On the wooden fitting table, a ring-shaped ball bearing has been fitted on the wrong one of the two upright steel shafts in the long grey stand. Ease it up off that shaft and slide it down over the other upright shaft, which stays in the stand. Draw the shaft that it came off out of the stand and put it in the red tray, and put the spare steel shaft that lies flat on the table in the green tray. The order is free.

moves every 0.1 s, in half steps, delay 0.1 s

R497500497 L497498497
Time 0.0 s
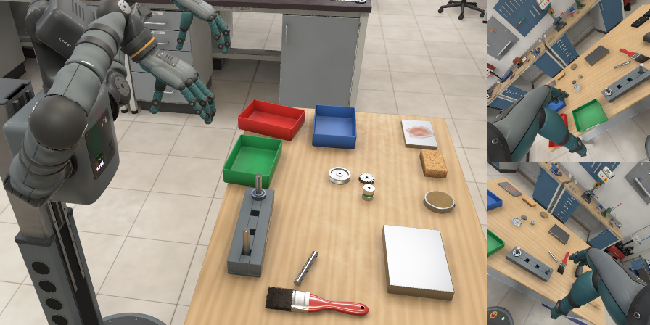C536 R469621465500600500599500484096t515488623i521606624m504606625r487607622l472604602e431592405 L474618543500600500401500517096t515512623i521394624m504394625r487393622l472396602e409607586

hold
Ri501500500r500489501l500498501
Ri502500500m501500500r500458494l502476507 L496500499
Rm502500500r502437467l506446496
Rm502500500r503452448l507440467
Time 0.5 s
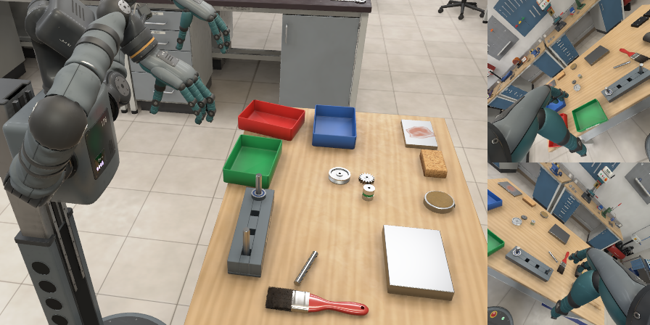C536 R469621465500600500599500484096t515488623i523605624m505606625r488559612l475574609e431592405 L473619543500600500401500517096t515512623i521394624m504394625r487393622l472396602e409607586

Ri501500500l505464455
Rl501491467
Rl500501486
Rr500500498l500501496
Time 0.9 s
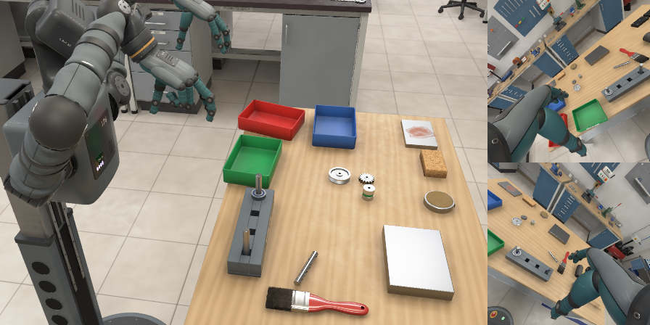C536 R469621465500600500599500484096t515488623i524605624m506606625r490540571l479538564e431592405 L473619543500600500401500517096t515512623i521394624m504394625r487393622l472396602e409607586

Rr500501496l500501497 Lm500502500
Li498500500m500519499r500511501l500502501
Rr500500498 Li496500500m500544485r500542494l502524507
Li495500500m502554462r502563467l506554496
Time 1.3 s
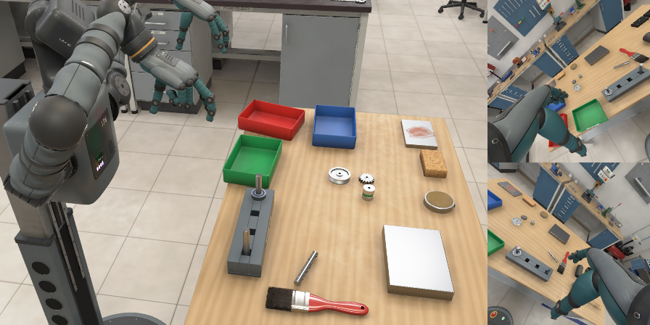C536 R469621465500600500599500484096t515488623i524605624m506606625r490541567l478539560e431592405 L473619543500600500401500517096t515512623i520394624m504408625r487402622l472398604e409607586

Lm502539457r503548448l507560467
Li498500500m502515471l504536455
Ll501509467
Lm500501494l500499488
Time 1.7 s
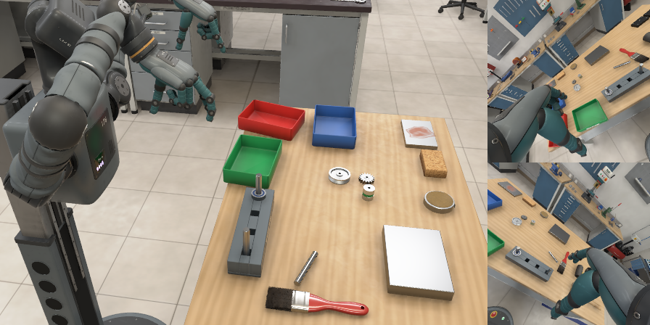C536 R469621465500600500599500484096t515488623i524605624m506606625r490540567l478539560e431592405 L473619543500600500401500517071t515512623i515395624m506456579r490460572l478463569e409607586

Ri500498501 Li500501500m500500496r500500495l501499494
R501504503t500506501i500491501m500494500 Lt500494502i500506502m500500497
R506512508500496500500t500511501i500486501m500488500 Lt500489501i500511501
R514528517500492500500t500511501i500488500m500488500 Lt500489501i500515501
